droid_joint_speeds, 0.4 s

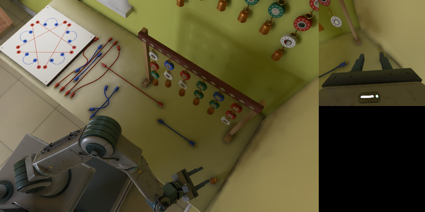R joints 44 48 -39 114 -47 -66 -137, 345 -562 96, 74 -54 -41, -61 -79 -5, 45. Torso joints 433. Base. Camera 188 -454 1131, 32 17 -93, 45 -90 -1

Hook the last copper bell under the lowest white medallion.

[-0.06, 0.14, -0.03, -0.09, 0.22, 0.38, 0.06, 0.60, 0.000, 0.000, 0.000, 0.000]
